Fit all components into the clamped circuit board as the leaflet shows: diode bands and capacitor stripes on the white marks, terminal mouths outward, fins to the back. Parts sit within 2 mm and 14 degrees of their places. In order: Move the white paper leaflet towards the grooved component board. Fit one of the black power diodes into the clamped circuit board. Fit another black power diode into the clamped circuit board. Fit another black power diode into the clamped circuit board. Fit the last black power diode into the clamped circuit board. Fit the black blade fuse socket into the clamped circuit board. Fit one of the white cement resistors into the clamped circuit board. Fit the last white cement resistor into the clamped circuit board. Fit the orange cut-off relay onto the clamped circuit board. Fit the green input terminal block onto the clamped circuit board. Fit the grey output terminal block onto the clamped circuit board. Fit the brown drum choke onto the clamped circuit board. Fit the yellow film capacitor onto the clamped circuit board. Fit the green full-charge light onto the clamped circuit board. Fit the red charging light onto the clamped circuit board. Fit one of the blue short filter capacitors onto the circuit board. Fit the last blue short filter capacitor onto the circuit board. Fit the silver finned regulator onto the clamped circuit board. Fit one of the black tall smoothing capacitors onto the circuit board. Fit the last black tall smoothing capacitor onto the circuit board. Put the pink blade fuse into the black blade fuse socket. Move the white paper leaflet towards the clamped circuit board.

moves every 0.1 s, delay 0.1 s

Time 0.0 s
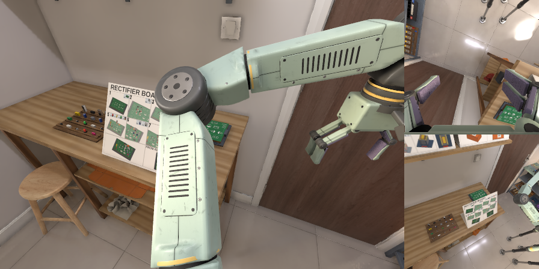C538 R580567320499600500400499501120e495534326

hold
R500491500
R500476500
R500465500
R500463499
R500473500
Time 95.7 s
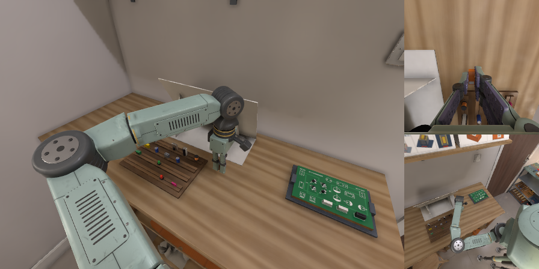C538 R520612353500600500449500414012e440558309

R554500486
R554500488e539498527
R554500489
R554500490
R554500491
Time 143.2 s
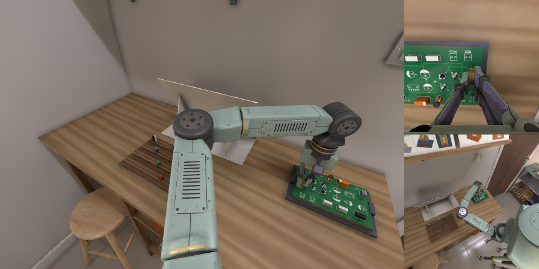C538 R587618342500600500413500550009e497562335

R500504500
R500503500
hold
hold
R500501500500500500510
R500501500500500500509
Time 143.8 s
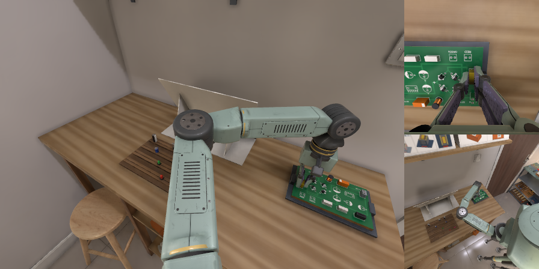C538 R587619342500600500413500550009e497562335

hold
hold
R499495500
R500486500
R499473500
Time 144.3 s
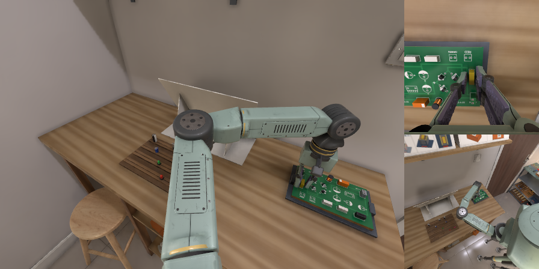C538 R587619342500600500413500550018e497562335

R497461500500499500500
R486459502500496500500
R471467504500490500500
R458481506499485500505
R450492507499483500500
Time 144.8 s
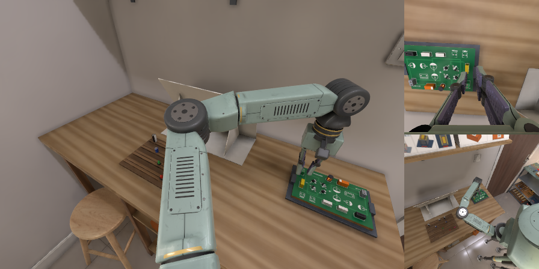C538 R583602343500600501411500546018e492553333

R446498508499482501500
R445500508500481501500
R447500508500482501500
R447500509499482500500
R446500510499481500500
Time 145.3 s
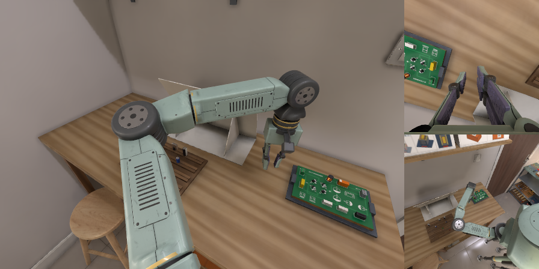C538 R557599346500600501401500516023e467552325

R447501509500481501500
R447501509500482501500
R447500510500482501500
R446500511499481500500
R447500511500481500500
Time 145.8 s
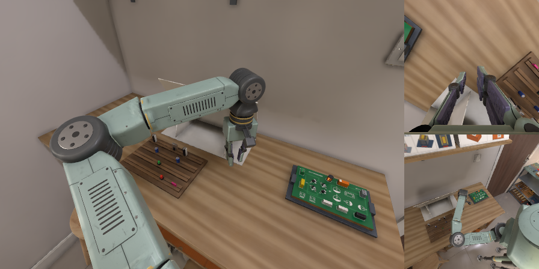C538 R526599352500600500402500479023e445553312

R447500512500482501500
R448500512500482501500
R448500512500482500500
R447501512500481500500
R448503512500482501500
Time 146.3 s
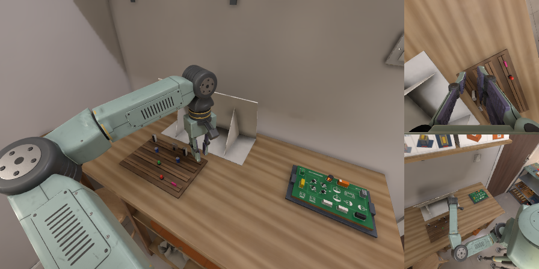C538 R498599358501600500415501447023e431555298

R448505513500482501500
R449509513500482501500
R450514513500482501500
R456520512500484500500
R466525510500488500500
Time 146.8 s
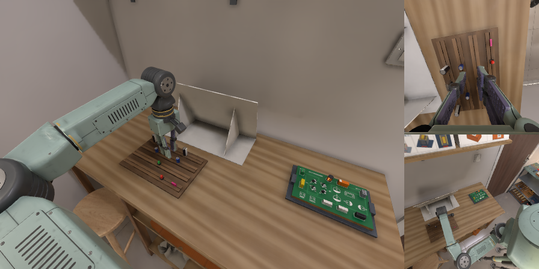C538 R473602364500600500435500424023e425557288

R477526507500492501500
R489522503
R497514501501499500500
R500506500
hold
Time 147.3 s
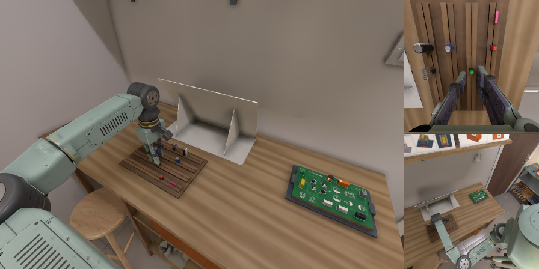C538 R460614367500600500448500415023e422563286

hold
hold
R500507500
R500513500
R500514500
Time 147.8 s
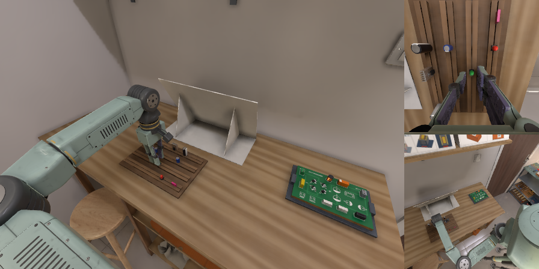C538 R460615367500600500448500415023e422564285

R500511500
R500507500
R500504500
hold
hold
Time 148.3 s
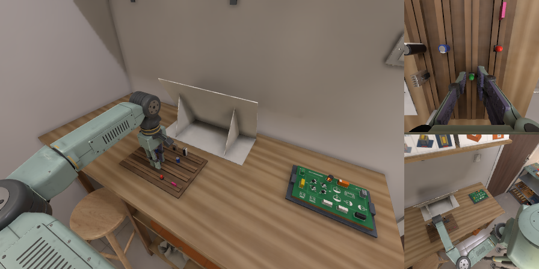C538 R460621367500600500448500415023e422566285

R501500500500500500477
hold
hold
hold
hold
hold
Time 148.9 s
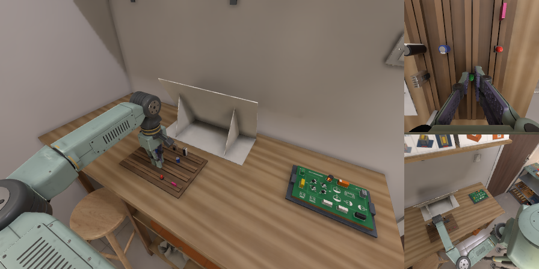C538 R460621367500600500448500415012e422566285

hold
hold
R500491500
R502482499
R516479495
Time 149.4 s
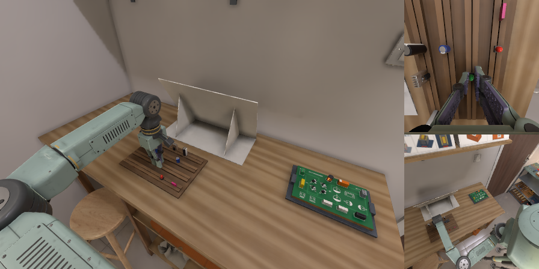C538 R460620367500600500448500415011e422565285

R533483491
R546491487
R551496485499500500500e509499516
R552498485e510499517
R554499485
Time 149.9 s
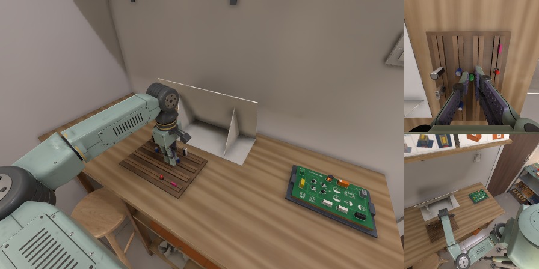C538 R477612362500600500448500415011e424561289

R552500485
R553500484
R553500484500499499500
R553500485
R553500485
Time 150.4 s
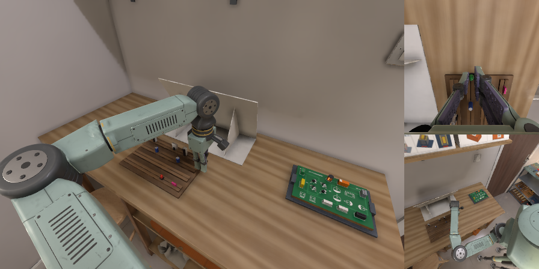C538 R505612354500600500449500414011e433558300

R553500484
R554500484
R552500485
R552500485
R553500484
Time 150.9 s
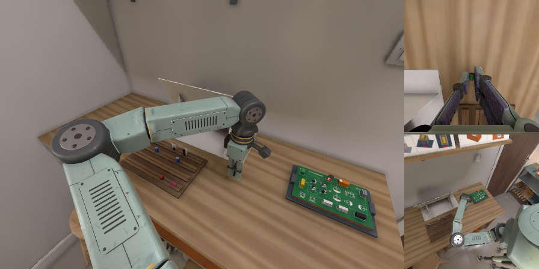C538 R530612347500600500449500414011e448555315

R552500485
R552500485500499499500
R552500485
R552501484
R553501484
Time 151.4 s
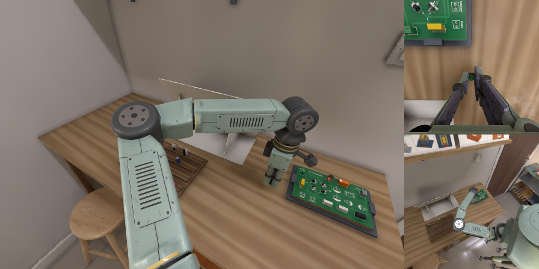C538 R561612338500600500450500414011e471552327

R552502485500500500500
R548503486
R541504488
R528506492500500499500
R517507495
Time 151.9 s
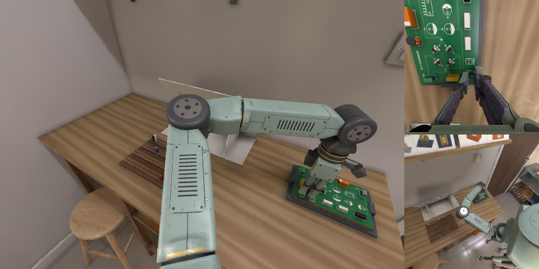C538 R586613331499600500450499413011e496551332

R507505498
R502502499
hold
hold
R500503500
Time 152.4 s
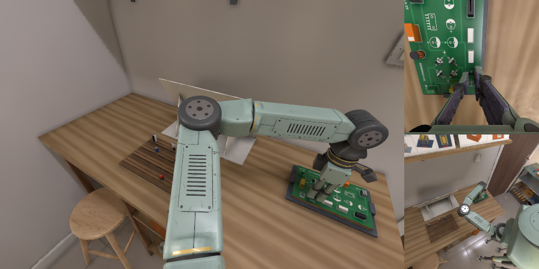C538 R591615329500600500450500413011e500552333

R500505500
R500506500
R500505500
hold
hold
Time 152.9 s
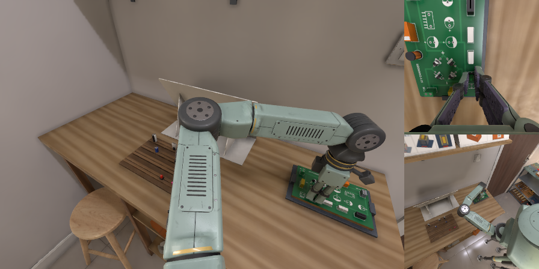C538 R591618329500600500450500413011e501553333

hold
R500501500
R500503500
R500504500
R500503500
hold
